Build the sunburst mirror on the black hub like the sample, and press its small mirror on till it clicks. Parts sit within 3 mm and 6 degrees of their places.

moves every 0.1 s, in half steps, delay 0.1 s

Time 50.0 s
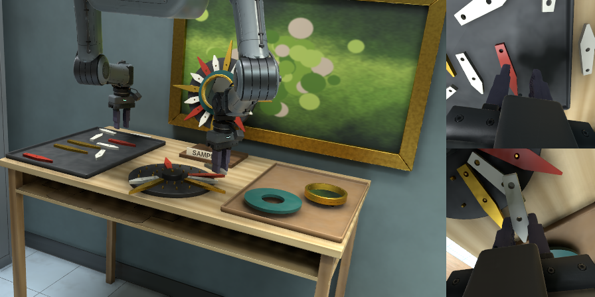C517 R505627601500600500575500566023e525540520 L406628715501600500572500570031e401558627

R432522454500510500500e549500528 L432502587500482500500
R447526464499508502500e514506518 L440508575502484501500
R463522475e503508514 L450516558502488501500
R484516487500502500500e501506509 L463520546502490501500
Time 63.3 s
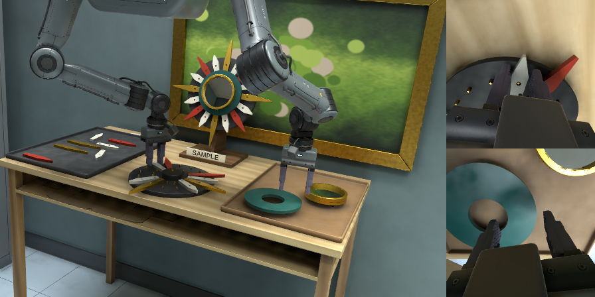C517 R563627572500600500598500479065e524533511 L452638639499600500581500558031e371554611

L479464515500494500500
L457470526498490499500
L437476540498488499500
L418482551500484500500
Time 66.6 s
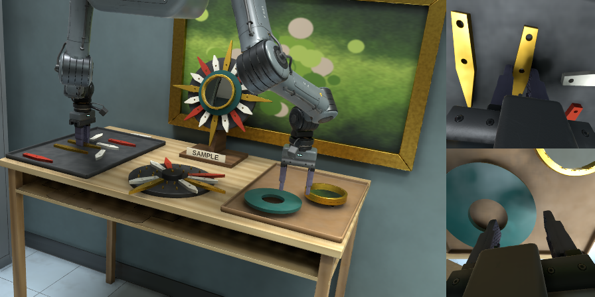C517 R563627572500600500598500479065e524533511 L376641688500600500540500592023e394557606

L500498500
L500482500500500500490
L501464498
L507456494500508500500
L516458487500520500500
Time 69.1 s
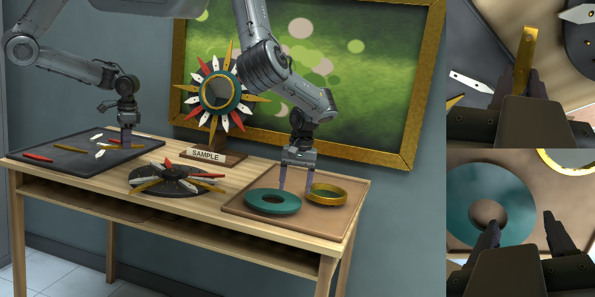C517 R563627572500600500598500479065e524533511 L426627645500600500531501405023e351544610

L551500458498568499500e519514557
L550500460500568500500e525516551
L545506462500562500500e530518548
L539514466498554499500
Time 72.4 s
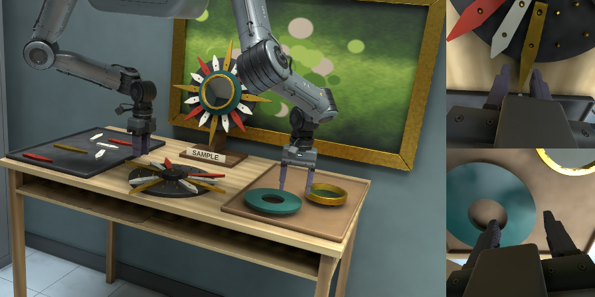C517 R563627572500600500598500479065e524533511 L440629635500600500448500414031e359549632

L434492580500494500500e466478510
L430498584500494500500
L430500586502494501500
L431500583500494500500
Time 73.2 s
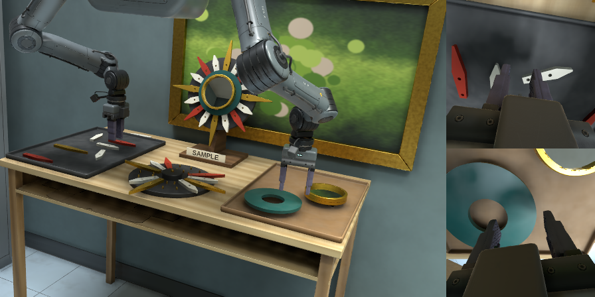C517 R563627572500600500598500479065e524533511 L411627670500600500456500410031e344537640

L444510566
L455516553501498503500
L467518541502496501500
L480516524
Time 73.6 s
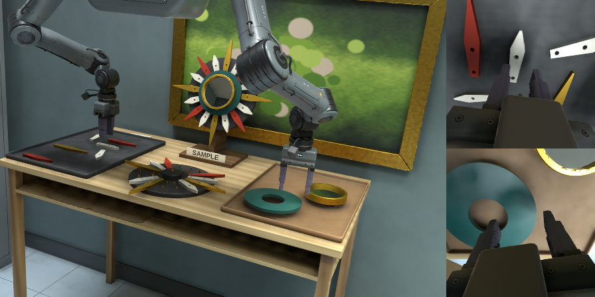C517 R563627572500600500598500479065e524533511 L398630687500600500460500409031e341533646

L489510513
L495506507
hold
hold
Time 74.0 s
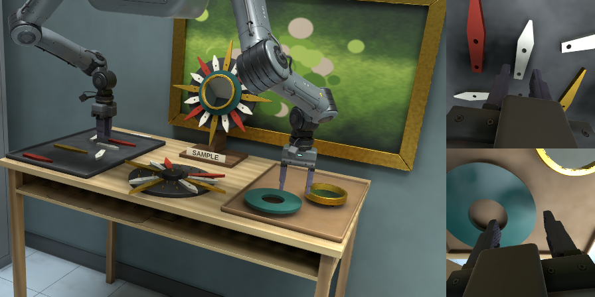C517 R563627572500600500598500479065e524533511 L396632689500600500460500408031e341532647

hold
L526500489
L549500478
L549500480
L529500488
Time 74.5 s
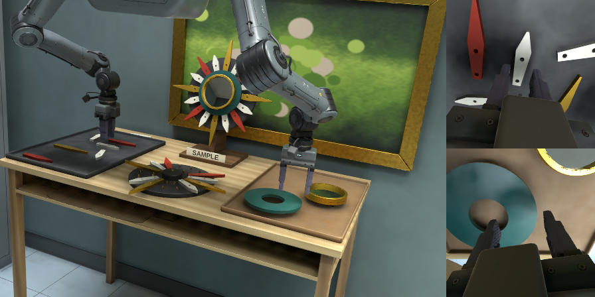C517 R563627572500600500598500479065e524533511 L401632687500600500460501408031e343535646

L510500495
hold
hold
hold
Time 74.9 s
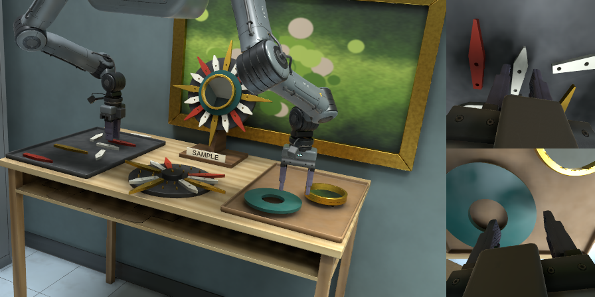C517 R563627572500600500598500479065e524533511 L405632685500600500460500408031e345536646

L498516499500502500500e507508494
L498532499
L499538497
L500534500500500500500
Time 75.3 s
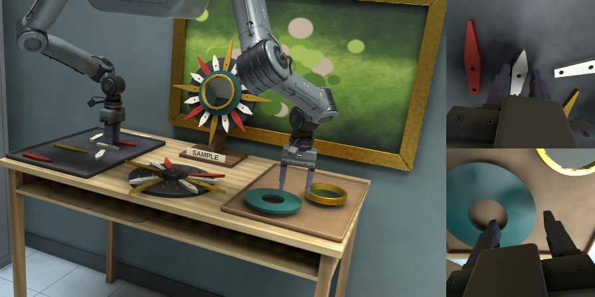C517 R563627572500600500598500479065e524533511 L405637685500600500459500409031e346538645

L500524500
L500514500500500500485
hold
hold
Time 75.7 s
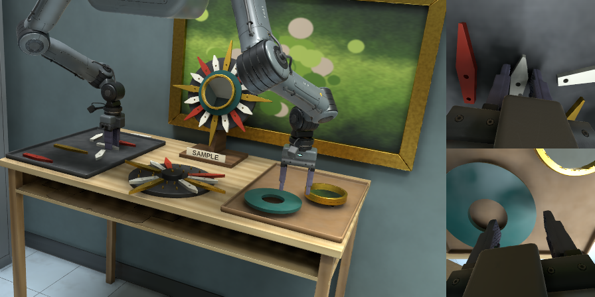C517 R563627572500600500598500479065e524533511 L405641685500600500460500409031e348539645

hold
hold
hold
L499496502
L499482502500500500490
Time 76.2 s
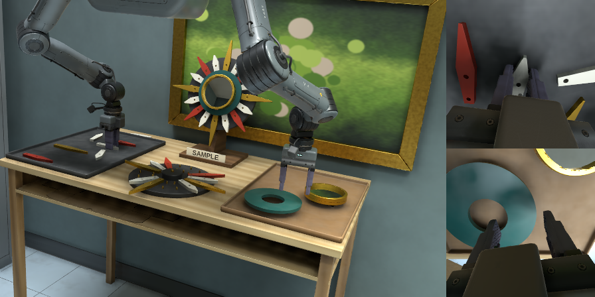C517 R563627572500600500598500479065e524533511 L405641685500600500460500409023e348539645

L503466499500498500500
L512456492500492500500
L526456484500482500500
L543462474499468502500
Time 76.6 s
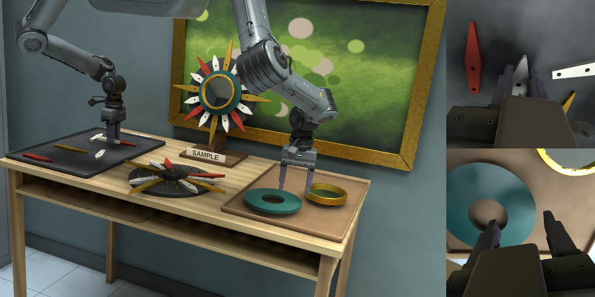C517 R563627572500600500598500479065e524533511 L407633684500600501464501407023e346538644

L559470465499456502500
L574480458500446500500
L583490453500440500500
L586496450500436500500
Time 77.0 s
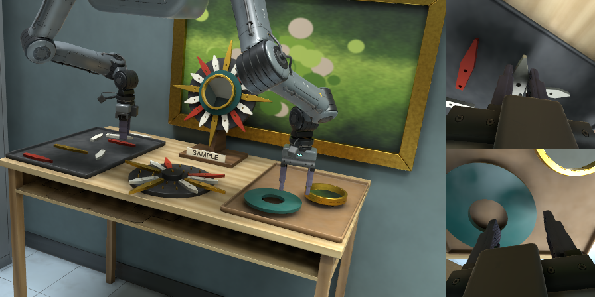C517 R563627572500600500598500479065e524533511 L420628676500600500499500400023e354545639

L586500450500436500500e579544441
L585500447500436500500
L585500447500434500500
L586500450500434500500
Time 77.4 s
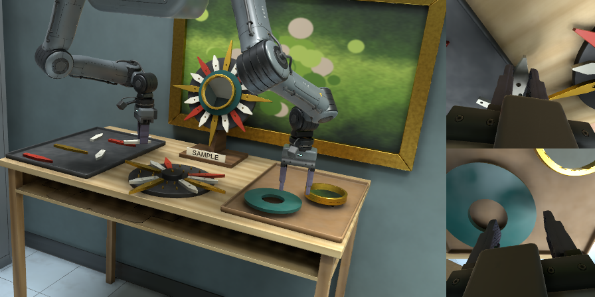C517 R563627572500600500598500479065e524533511 L439627664500600500546500411023e371554627

L585500452500436500500
L586500450501438498500
L584500451501438498500
L576506455500442500500
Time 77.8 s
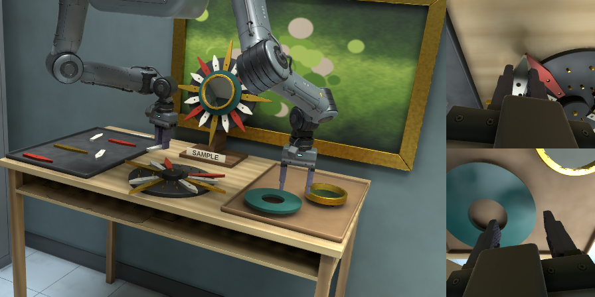C517 R563627572500600500598500479065e524533511 L458627653500600500583500444023e381557620

L569512461500450500500
L555520468501460498500
L541526477501468498500
L525524486500480500500
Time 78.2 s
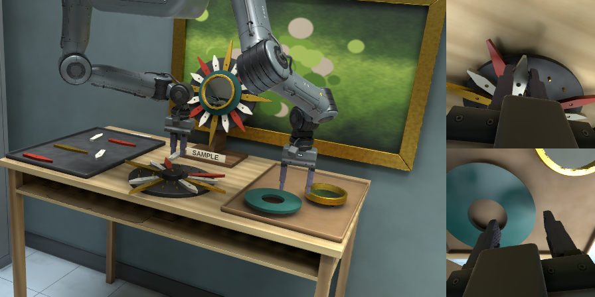C517 R563627572500600500598500479065e524533511 L472631645499600500597501477023e388558624

L514516491500490500500
L506512496501496498500
L500510500
hold
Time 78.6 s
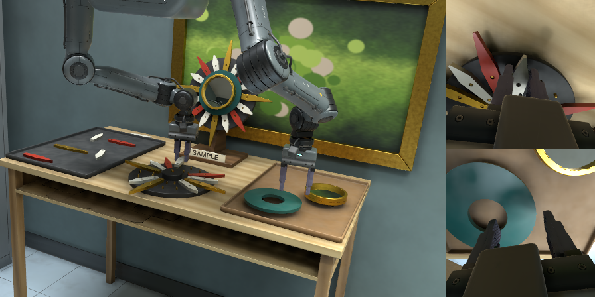C517 R563627572500600500598500479065e524533511 L475635643500600500599500484023e390558627

L500502500
hold
hold
L499502502500498500500
L499506502
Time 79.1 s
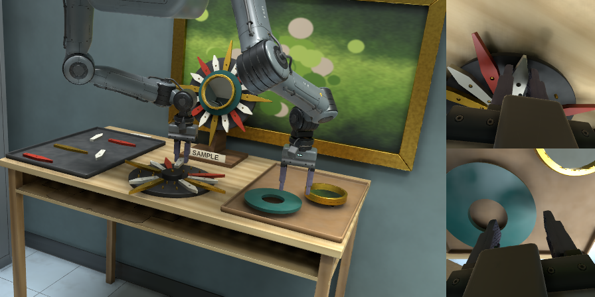C517 R563627572500600500598500479065e524533511 L475635643500600500599500484023e390558627

L499510502
L499514502
L500514500
L500512500500500500510
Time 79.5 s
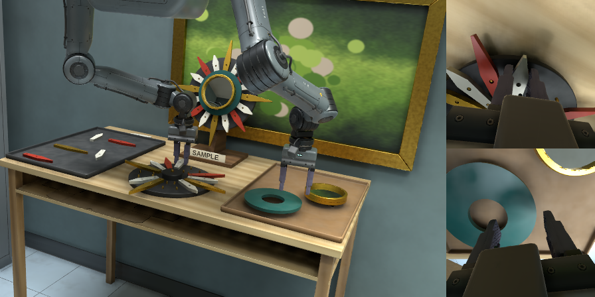C517 R563627572500600500598500479065e524533511 L475637644500600500599500485023e390558628

L500506500500500500508
hold
hold
L501496498
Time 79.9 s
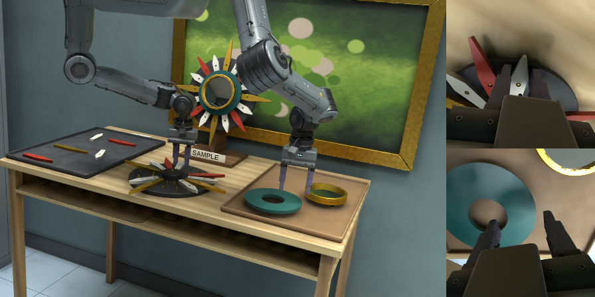C517 R563627572500600500598500479065e524533511 L475639644500600500599500485033e391558629

L500482500
L497466501
L484462507499506502500
L469466518499516502500
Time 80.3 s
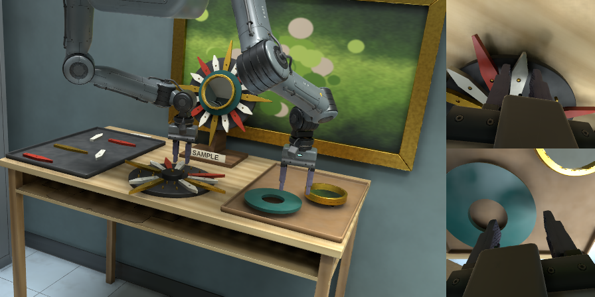C517 R563627572500600500598500479065e524533511 L474635644500600500599500485031e390558627

L448474535500528500500
L431480550500536500500e467496481
L416486566500544500500e473496481
L410490576500550500500e479496483
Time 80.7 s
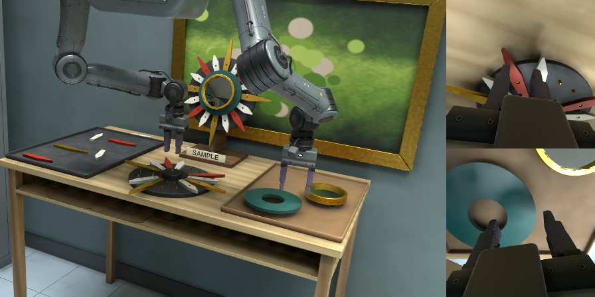C517 R563627572500600500598500479065e524533511 L464629651500600500594500466031e384557622

L410496583500554500500
L414500589499554502500
L421502598499554502500
L430500602500554500500e508500540
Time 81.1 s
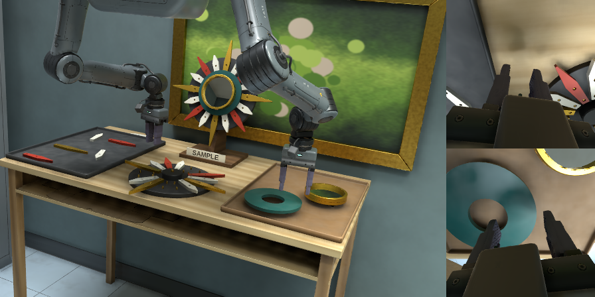C517 R563627572500600500598500479065e524533511 L444627669500600500573500432031e381557621

L435498606502554501500e515500538
L441500606500552500500e520500547
L447500613499554502500e518496563
L456498618501554503500e505488581
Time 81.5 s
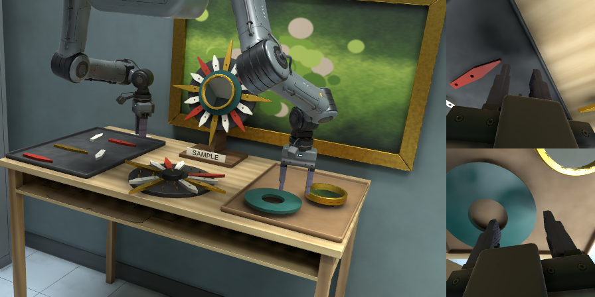C517 R563627572500600500598500479065e524533511 L430627692501600499540499409031e384557630

L464498619502554501500e487476604
L471500618502554501500e478462616
L478504612500550500500e485454610
L485508597500542500500
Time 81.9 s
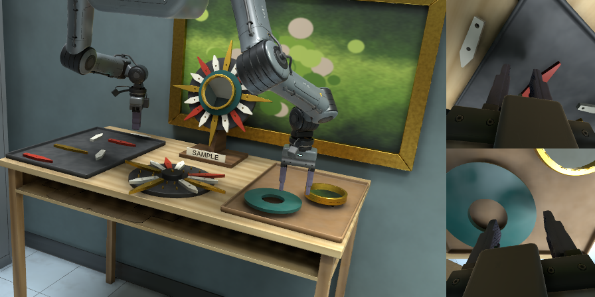C517 R563627572500600500598500479065e524533511 L422628718500600500500500400031e383552652

L491514578500534500500
L494518560502526501500
L496516537503518499500
L497512518501510498500
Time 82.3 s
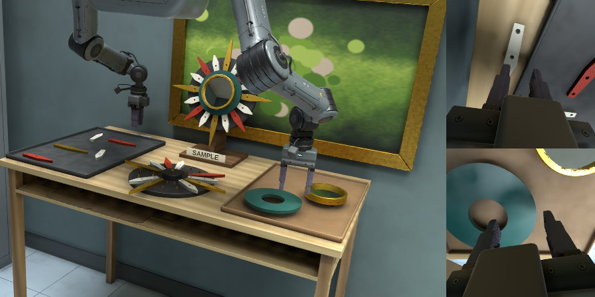C517 R563627572500600500598500479065e524533511 L420630737499600499473499404031e385542670

L500506506
hold
hold
hold
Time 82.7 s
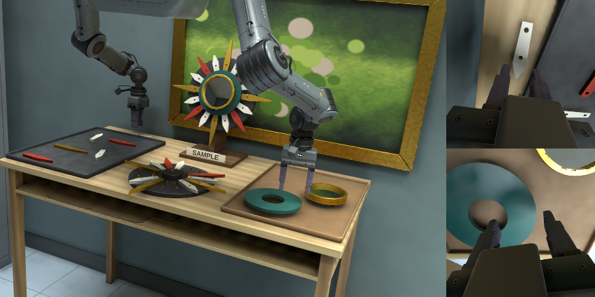C517 R563627572500600500598500479065e524533511 L419632739500600500469500405031e385540673

L499520504
L500540506
L500544504
L499540502
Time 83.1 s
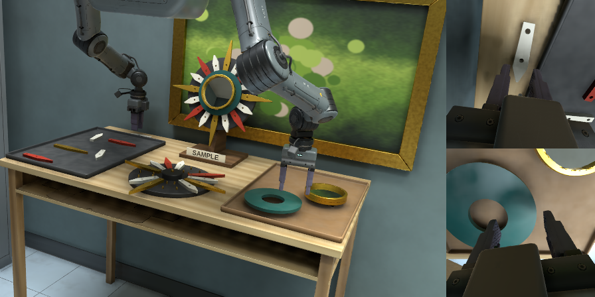C517 R563627572500600500598500479065e524533511 L419636740500600500469500405031e387540674

L499528502
L500516500502500501485
L500506500
hold
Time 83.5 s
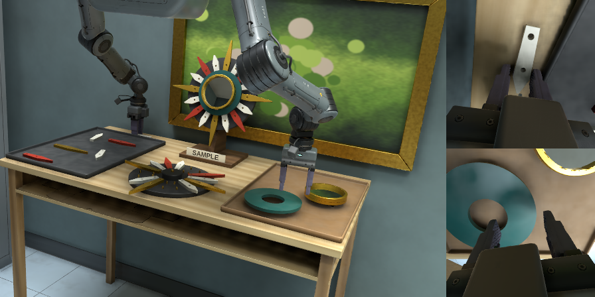C517 R563627572500600500598500479065e524533511 L419643740500600500469500405031e391539676

L500500500
L500498500
L500482500
L501464498500500500490
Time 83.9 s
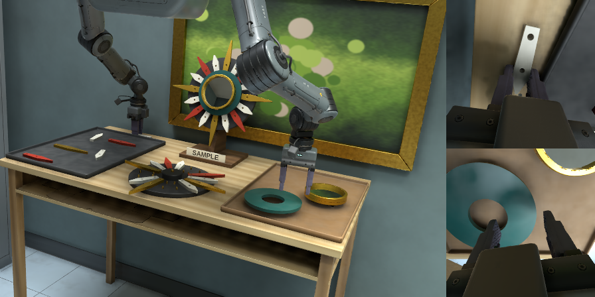C517 R563627572500600500598500479065e524533511 L419643740500600500469500405023e390539675

L504454484
L507450466
L511456440498498499500
L514464420498496499500
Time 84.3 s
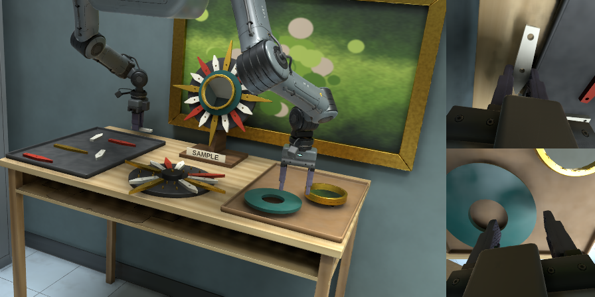C517 R563627572500600500598500479065e524533511 L420635738500600501469501405023e384542670

L518476400497496501500
L520488388497496501500e492540411
L523496382498496499500
L522502378498496499500
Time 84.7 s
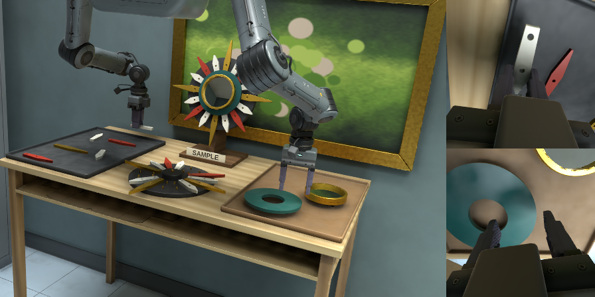C517 R563627572500600500598500479065e524533512 L423627716500600501472500404023e380550654

L521502381500496500500
L523502382500496500500
L523502382498494499500
L522502384
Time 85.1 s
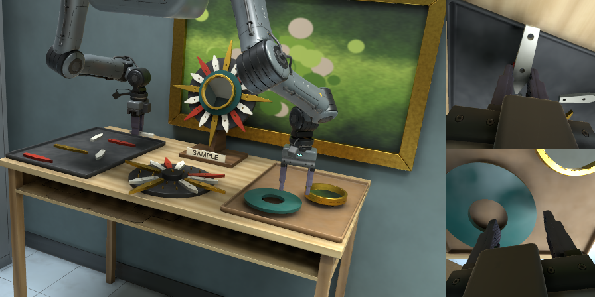C517 R563627572500600500598500479065e524533512 L428627690500600501475501403023e376555634

L522500384500496500500
L522500384500496500500
L522500384498496499500
L521500386500496500500
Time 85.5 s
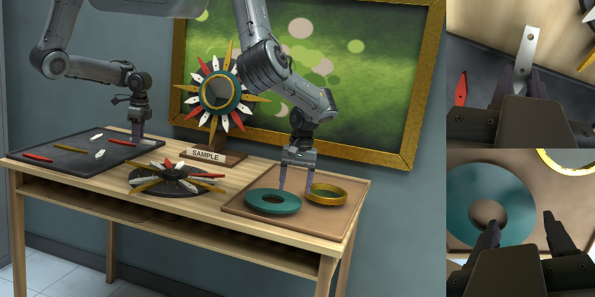C517 R563627572500600500598500479065e524533512 L432627667500600501478500402023e368553619

L523502387500496500500
L520502388498496499500
L521506397499496497500
L518514406501496498500
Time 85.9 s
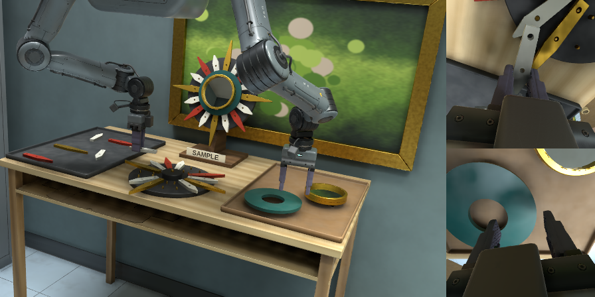C517 R563627572500600500598500479065e524533512 L437627639499600500482500402023e357548621

L512522425
L509526443498498499500
L506522462
L504516478
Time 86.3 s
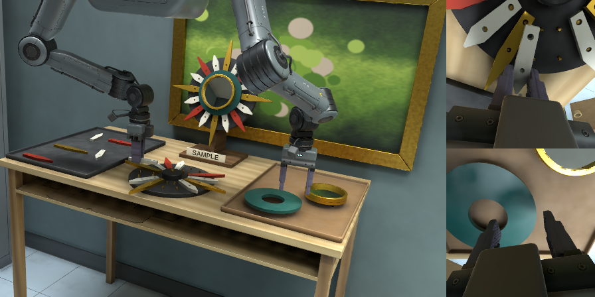C517 R563627572500600500598500479065e524533511 L440632622500600500484500401023e356547633

L501512492
L501512498
hold
hold
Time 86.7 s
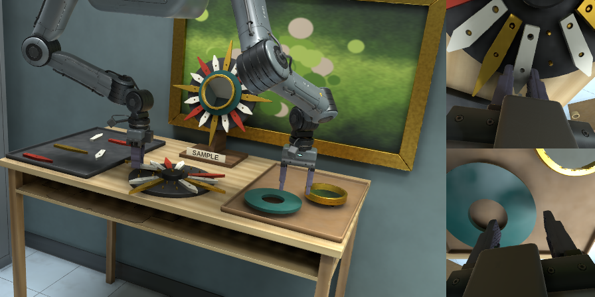C517 R563627572500600500598500479065e524533512 L440634619500600500484500401023e358548635

hold
L498504499500498500500
L497508497500496500500
L499512497
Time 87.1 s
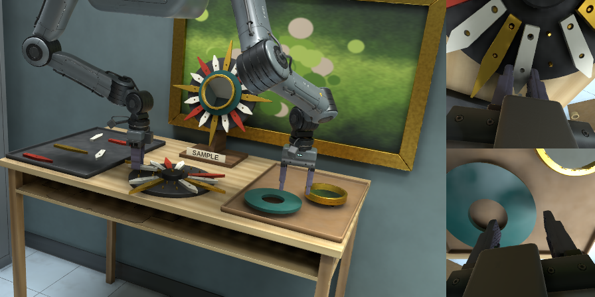C517 R563627572500600500598500479065e524533512 L440636619500600500485500401023e358548635

L500516500
L502514501
L500510500500500500510
L500506500500500500508
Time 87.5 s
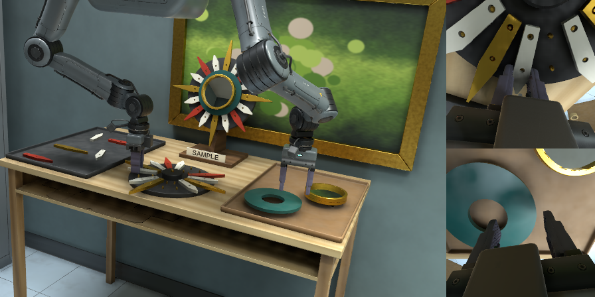C517 R563627572500600500598500479065e524533512 L440639618500600500486500401023e359548636

hold
hold
hold
hold
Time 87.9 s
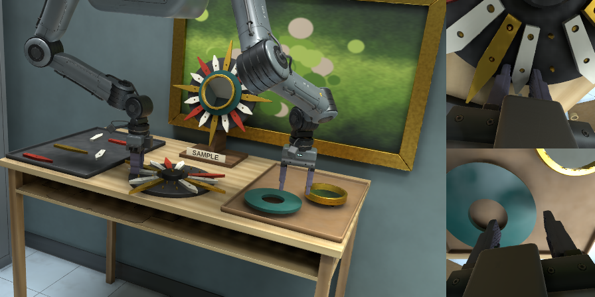C517 R563627572500600500598500479065e524533512 L440639618500600500486500401031e360548636

L500496500
L500480500
L497466503
L485462511
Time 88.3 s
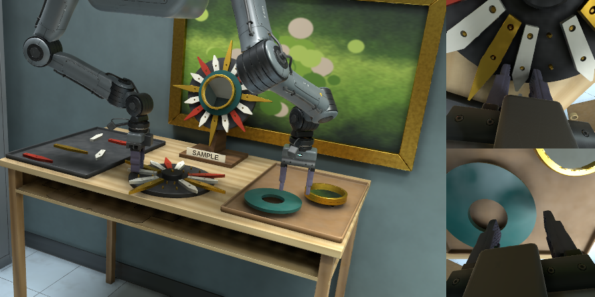C517 R563627572500600500598500479065e524533511 L440637618500600500486500401031e359548636

L469466520500504500500
L449472536500506500500
L431478550500508500500
L413486563500510500500
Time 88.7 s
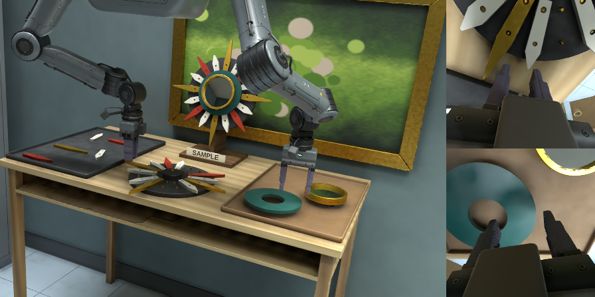C517 R563627572500600500598500479065e524533511 L434630623500600500484500401031e351544633

L402492569502510501500e436440526
L398496574501510503500e439434541
L400498575500510500500
L399500572500512500500
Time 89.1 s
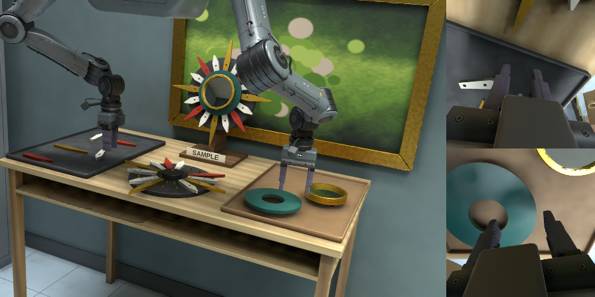C517 R563627572500600500598500479065e524533511 L411627640500600500475500403031e336531638

L397500571500512500500
L399500572500510500500
L401502571500510500500
L407506567500510500500
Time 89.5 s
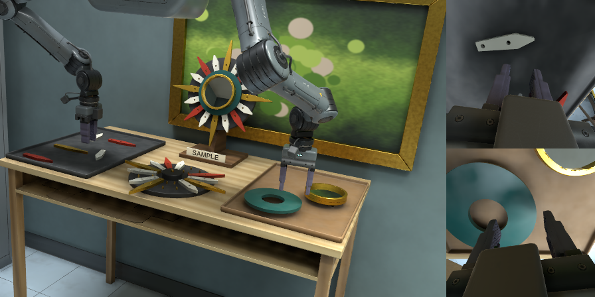C517 R563627572500600500598500479065e524533511 L388627656500600500467500406031e326513647

L417508558500510500500
L436514548500508500500
L452520535
L470516522500502500500
